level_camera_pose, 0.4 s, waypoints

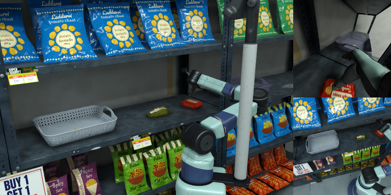R 300 569 1880, -19 83 53, 76 -22 62, 96, tips 15 -10 124, 21 99 126, 4 104 125, -13 104 121, -28 103 103. Camera 658, -1 30 95, 100 2 0
R575642720481583553576478562096t500500500i500500500m500500500r500500500l500500500

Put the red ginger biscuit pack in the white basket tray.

R572643713481583553575478562089t500505501i500500499m500495500r500495500l500496502
